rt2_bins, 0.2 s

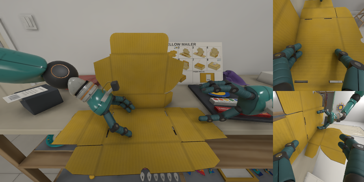R 426 -213 891, 21 93 -29, -8 31 95, 110, tips 0 -64 145, 12 64 147, -12 63 147. L 438 27 822, 5 -71 -70, -100 0 -7, 90, tips 0 54 146, 12 -53 147, -12 -53 147. Base. Head 0 28. Camera 198 0 1061, 88 0 -47, 0 -100 0

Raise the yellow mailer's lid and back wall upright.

0 93 138 129 129 135 119 32 128 128 128 128 127 128 128 128 128 128 128 128 128 128 128 73 128 128 128 128 128 128 128 128 128 128 128 128 128 128
